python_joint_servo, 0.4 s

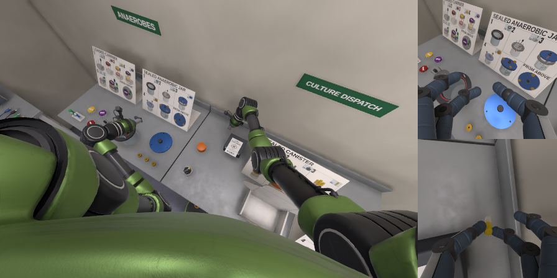R joints -13 33 47 23 -92 26, 658 -37 931, 38 14 -92, 88 -36 31, 24, tips 0 -10 145, 12 49 146, -12 13 145. L joints 53 -7 125 57 -97 51, 455 473 1148, 72 30 -62, 31 -95 -10, 33, tips 0 17 145, 12 -49 146, -12 -16 147. Torso joints 803. Base. Camera 96 13 1789, 44 8 -89, 18 -98 0
right.servo_j([-0.224, 0.579, 0.825, 0.405, -1.611, 0.450])
right.gripper.move(0.024)
right.move_thumb(0.000, -0.010, 0.145)
right.move_index(0.012, 0.049, 0.146)
right.move_middle(-0.012, 0.013, 0.145)
left.servo_j([0.928, -0.117, 2.174, 0.991, -1.693, 0.895])
left.gripper.move(0.033)
left.move_thumb(0.000, 0.017, 0.145)
left.move_index(0.012, -0.049, 0.146)
left.move_middle(-0.012, -0.016, 0.147)
torso.move(0.803)
base.move(0.000, 0.000, 0.000)

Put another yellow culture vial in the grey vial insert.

right.servo_j([-0.451, 0.549, 0.924, 0.416, -1.671, 0.738])
right.gripper.move(0.009)
right.move_thumb(0.000, -0.007, 0.143)
right.move_index(0.012, 0.050, 0.147)
right.move_middle(-0.012, 0.008, 0.143)
left.move_index(0.012, -0.050, 0.147)
left.move_middle(-0.012, -0.016, 0.146)
